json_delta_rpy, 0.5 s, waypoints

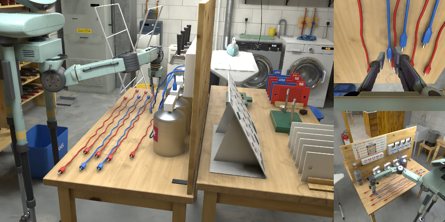R 612 514 850, 0 6 -100, -100 0 0, 23. Base. Camera 994 -1383 1458, -15 92 -36, 98 17 3

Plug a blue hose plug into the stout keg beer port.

{"arm": {"position": {"x": 8.6, "y": -2.6, "z": -22.0}, "rotation": {"roll": -0.1, "pitch": -0.3, "yaw": 0.1}}, "base": {"forward": 0.0, "left": -0.6, "turn_left": 0.0}}
